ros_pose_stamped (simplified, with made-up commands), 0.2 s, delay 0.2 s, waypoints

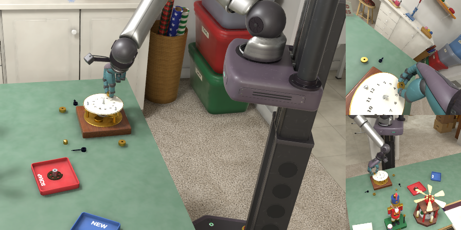R 515 -59 98, 0 1 -100, 36 -93 -1, 13, tips 13 31 124, 24 59 125, 6 61 125, -10 42 56, -22 42 51. Base. Camera 260 1416 977, 2 -84 -54, -99 -9 11
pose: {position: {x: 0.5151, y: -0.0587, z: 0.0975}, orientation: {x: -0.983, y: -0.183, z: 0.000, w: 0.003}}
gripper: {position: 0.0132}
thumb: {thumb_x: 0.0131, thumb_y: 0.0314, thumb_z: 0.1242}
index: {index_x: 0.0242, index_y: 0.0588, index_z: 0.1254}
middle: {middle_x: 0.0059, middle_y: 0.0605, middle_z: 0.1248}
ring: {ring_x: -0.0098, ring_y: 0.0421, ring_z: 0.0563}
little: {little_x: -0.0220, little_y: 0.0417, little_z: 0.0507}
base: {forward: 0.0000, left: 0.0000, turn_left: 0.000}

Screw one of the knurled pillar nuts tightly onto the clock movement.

pose: {position: {x: 0.5173, y: -0.0582, z: 0.0988}, orientation: {x: -0.946, y: 0.325, z: 0.001, w: -0.001}}
gripper: {position: 0.0000}
thumb: {thumb_x: 0.0191, thumb_y: 0.0537, thumb_z: 0.1162}
index: {index_x: 0.0221, index_y: 0.0488, index_z: 0.1213}
middle: {middle_x: 0.0058, middle_y: 0.0531, middle_z: 0.1218}
ring: {ring_x: -0.0099, ring_y: 0.0429, ring_z: 0.0560}
little: {little_x: -0.0217, little_y: 0.0417, little_z: 0.0505}
base: {forward: -0.0009, left: -0.0002, turn_left: 0.000}
